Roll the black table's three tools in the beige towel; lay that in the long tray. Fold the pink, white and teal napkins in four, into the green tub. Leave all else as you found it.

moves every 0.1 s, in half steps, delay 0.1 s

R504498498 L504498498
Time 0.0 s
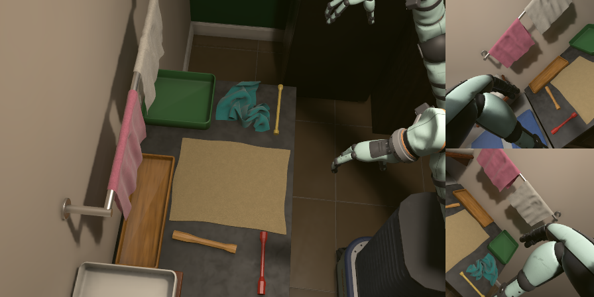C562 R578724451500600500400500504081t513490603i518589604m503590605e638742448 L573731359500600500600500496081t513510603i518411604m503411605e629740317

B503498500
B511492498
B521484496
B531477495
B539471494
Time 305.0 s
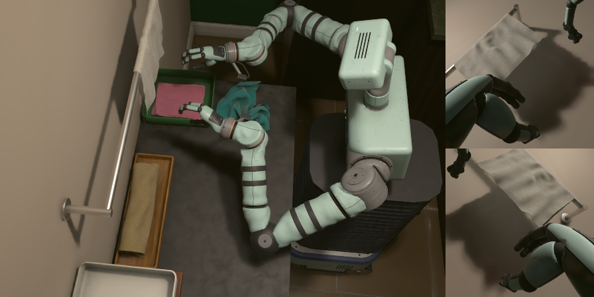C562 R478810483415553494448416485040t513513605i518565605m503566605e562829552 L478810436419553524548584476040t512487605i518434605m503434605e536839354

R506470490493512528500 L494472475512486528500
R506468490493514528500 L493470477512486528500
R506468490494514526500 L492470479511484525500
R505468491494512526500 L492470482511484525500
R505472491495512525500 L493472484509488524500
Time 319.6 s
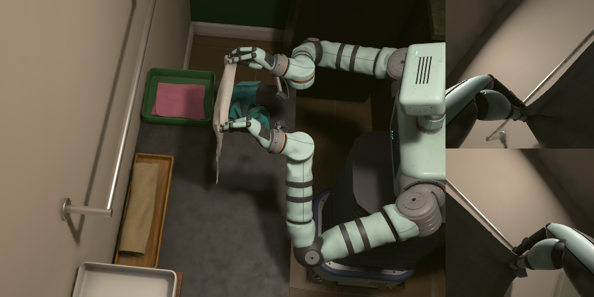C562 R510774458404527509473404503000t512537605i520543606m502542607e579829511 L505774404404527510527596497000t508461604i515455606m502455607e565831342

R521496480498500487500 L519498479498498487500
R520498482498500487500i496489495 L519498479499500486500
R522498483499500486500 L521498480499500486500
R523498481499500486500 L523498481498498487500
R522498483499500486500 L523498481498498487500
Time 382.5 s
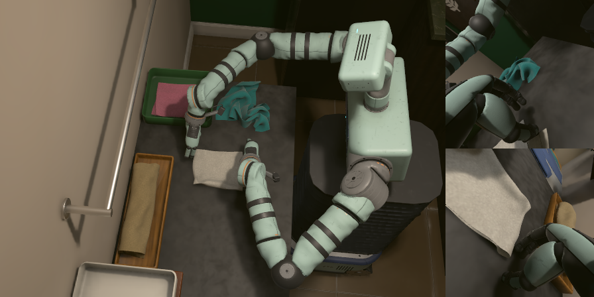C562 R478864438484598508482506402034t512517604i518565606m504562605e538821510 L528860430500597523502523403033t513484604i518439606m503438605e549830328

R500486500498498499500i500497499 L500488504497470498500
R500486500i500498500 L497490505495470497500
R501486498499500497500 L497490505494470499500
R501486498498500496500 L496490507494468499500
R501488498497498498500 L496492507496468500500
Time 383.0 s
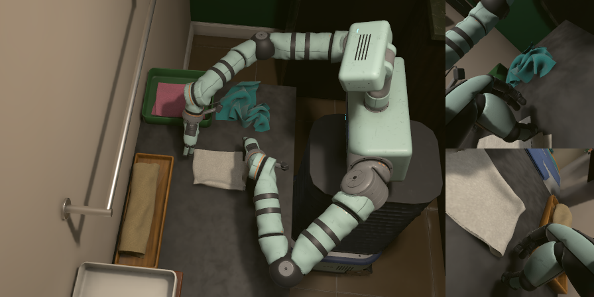C562 R477861438486599507484504401033t512517604i518562605m504562605e537819509 L527857430495598518530519406032t513483604i518439606m503438605e547826329

R501488498 L496492507497470498500
R503488499498498499500 L494492506495470497500
R503490499 L496494507494468499500
R501492498497500498500 L496494507496468500500
R503494499498498496500 L494496506497468498500
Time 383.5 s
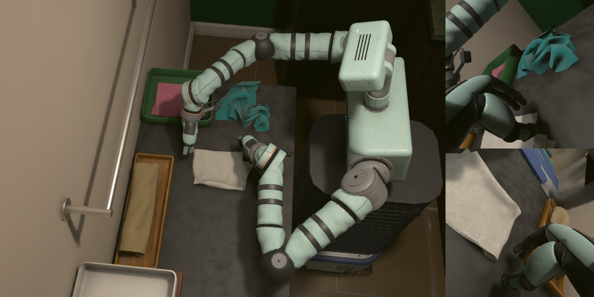C562 R477859437487599504485503401033t512517604i518562606m504562605e537819508 L525856432493599512557514419032t513483604i518439606m503438605e542826334

R504496498499498497500 L494498506497470498500
R504496498498498499500 L496498507498470496500
R505496499 L494498506498468496500
R507496500497500498500 L494498506498468496500
R507496500498500496500 L494498506498470496500
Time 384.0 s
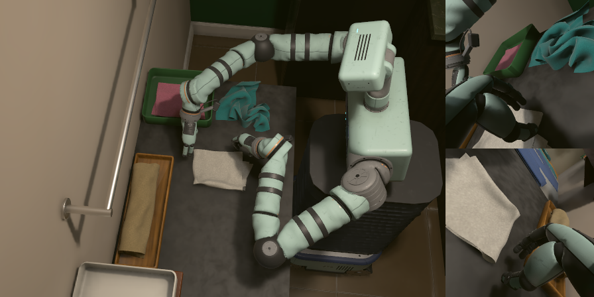C562 R477858436489599503487501401033t512517604i518562606m504562605e537819507 L522856433493600507579510439032t513483604i518439606m503438605e537825342

R505496499499498497500 L494500506497470498500
R506496497499498497500 L494500506497468498500
R508496498 L495500504498468496500
R510496499497498498500 L493502505498470496500
R510496499 L494502506498470496500
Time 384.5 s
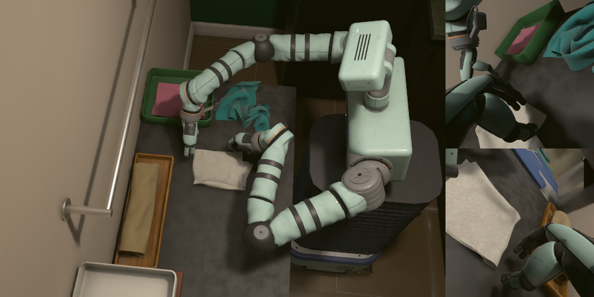C562 R479858435492600501488500401033t512517604i518562606m504562605e537819507 L520857434495600503593506465032t513483604i518439606m503438605e531822351

R509496501499500497500 L494502506498472496500
R509498501499500497500 L495502504499476497500
R507498500498498499500 L496500502498482499500
L499498502498488499500
hold
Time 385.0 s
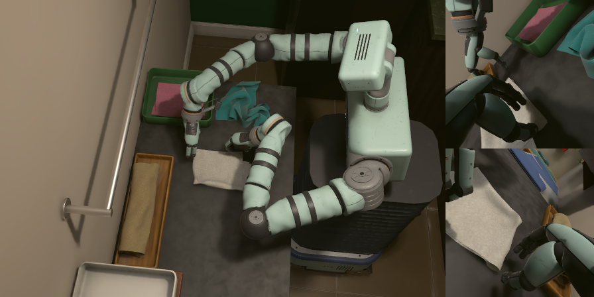C562 R480858435494600499489499401033t512517604i518562606m504562605e537820507 L518858435498600501599502488032t513483604i518439606m503438605e528817358

L502498501500498500500
hold
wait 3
R505500499498500499500 L503500499
R508504498498498499500 L503504499
R507508500498498499500 L503508499501500503500
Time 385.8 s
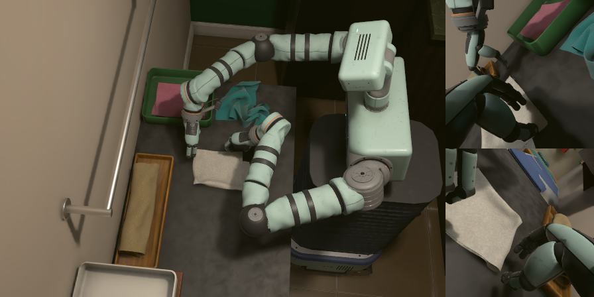C562 R481859435495600499489498401033t512517604i518562606m504562605e537820508 L518858435498600500600502491032t513483604i518439606m503438605e527817359

R507510500496496500500 L503512499
R507512500494496499500 L503514499501500503500
R506514501 L502514501
R504514500498498499500 L502514501499500502500
R504514500 L504512500
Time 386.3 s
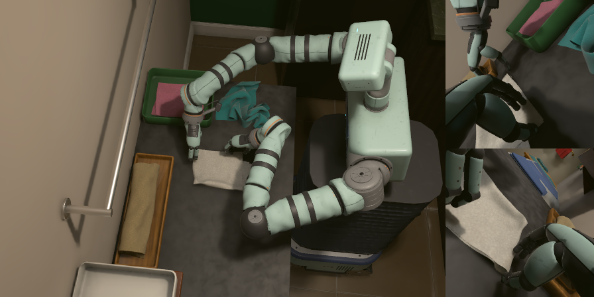C562 R482862434496600495492495400033t512517604i518562606m504562605e538824508 L517862435496600501600504491032t513483604i518439606m503438605e528820359

R503512502 L503510499
R502510501 L502510501
R502506501 L502506501
R502506501 L503504499
hold
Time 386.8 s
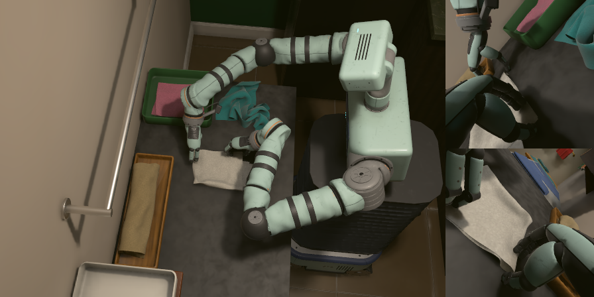C562 R482865434496600495492494400033t512517604i518562606m504562605e538825507 L518865435496600500599504491032t512483604i518439606m503438605e529822359

L500506500
hold
Rt501500501
R502506501497500501500 L500504500501500503500t502502500
R502508501493500500500 L501506498500500507500t502502501i500500499
R502508501488500500500 L501506498500500512500
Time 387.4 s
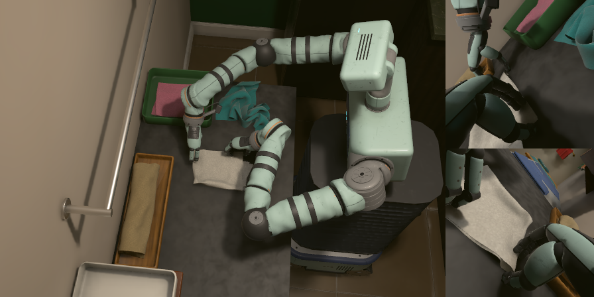C562 R482865434496600494492494400032t512517605i518562606m504562605e538825507 L518865435495600501599505491032t512482604i518439606m503438605e529823359

R502510501490500501500
Rt502500500 L500508500500500504500i500499500
hold
Rt503500500 Lt502503501
Rt502503500i500496500m500497500 Lt501499500i500501500m500502500
Rt501504500i500494500m500495500 Lt501496500i500504500m500504500
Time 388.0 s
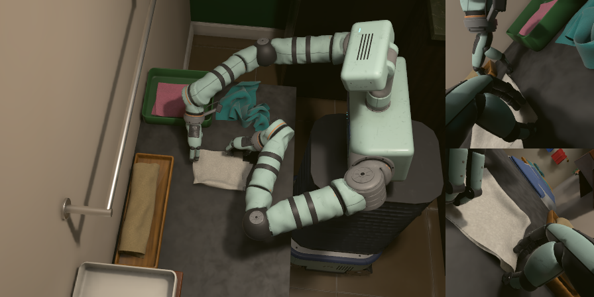C562 R482865434495599490493489401033t511517604i518562606m504562605e539827509 L518865435490600501599510490031t512482604i518438605m503438605e529823359

Ri500494499 Lm500504500
Rt501504500i500493499m500495500 Lt501496500i500504500m500504500
Rt501504500i500494500m500495500 Li500504500m500504500
Ri500496500m500495500 Lt501496500m500504500
Rt501500500i500496500m500495500 Li500504500m500504500
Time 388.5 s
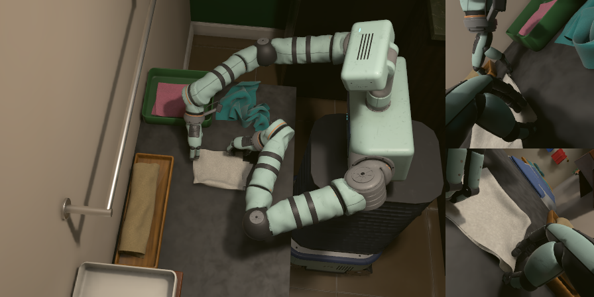C562 R483865435495599490493489401024t511518604i518553605m504555605e539827509 L518865435491600501599509490025t512481604i518443605m503443605e529823359

Ri500495500m500495500 Li500504500m500504500
Rm500495500 Lt501495500i500504500m500504500
Ri500495500m500495500 Li500504500m500504500
R498510499i500495500m500495500 Lt501499500i500504500m500505500
Ri500495500m500495500 Li500504500m500505500
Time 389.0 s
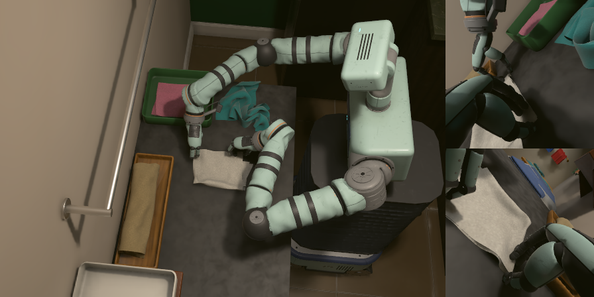C562 R483865435495599490493489401018t511517604i518547605m504548605e539827509 L518865435491600501599509490019t512481605i517449605m503450605e529823359

Ri500494499m500495500 Li500504500m500505500
Ri500494499m500495500 Lt501499500i500504500m500505500
Rm500495500 Li500504500m500505500
Rt501506500i499498499m500499499 Li500505500m500505500
Rt502513498i499495498m500497498 Li500505500m500505500
